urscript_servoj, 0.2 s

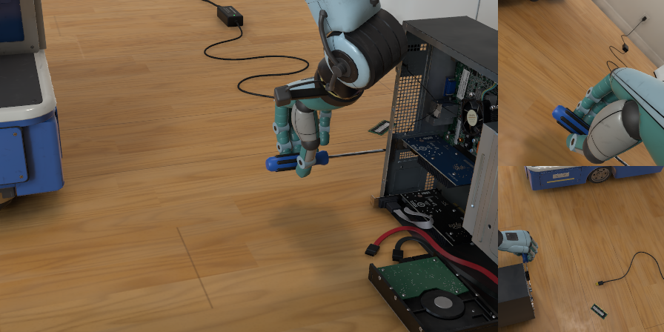R joints -62 100 14 35 42 62 -154, 442 607 94, -10 6 -99, -99 -7 9, 19, tips 18 38 148, 25 75 149, 5 74 149, -15 71 145, -33 71 130. Camera 1283 236 573, -83 29 -47, 32 95 3
servoj([-1.0760, 1.7470, 0.2380, 0.6153, 0.7403, 1.0851, -2.6944])
rq_move(213)
set_thumb([0.018, 0.038, 0.148])
set_index([0.025, 0.075, 0.149])
set_middle([0.005, 0.074, 0.149])
set_ring([-0.015, 0.071, 0.145])
set_little([-0.033, 0.071, 0.130])

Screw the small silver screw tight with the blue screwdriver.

servoj([-1.1469, 1.5793, 0.3514, 0.7665, 0.6762, 0.7951, -2.6485])
rq_move(247)
set_thumb([0.017, 0.051, 0.144])
set_index([0.025, 0.068, 0.147])
set_middle([0.004, 0.069, 0.148])
set_ring([-0.015, 0.068, 0.144])
